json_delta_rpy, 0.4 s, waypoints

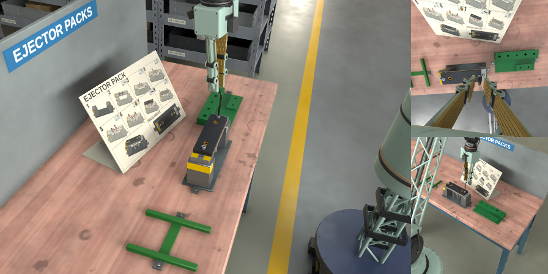R 224 -754 257, 2 8 -100, -97 23 0, 28. Camera 1184 -546 821, -76 -18 -63, -28 96 6

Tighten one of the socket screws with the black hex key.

{"arm": {"position": {"x": 4.0, "y": 7.0, "z": -26.5}, "rotation": {"roll": -3.6, "pitch": 2.2, "yaw": -1.9}}}
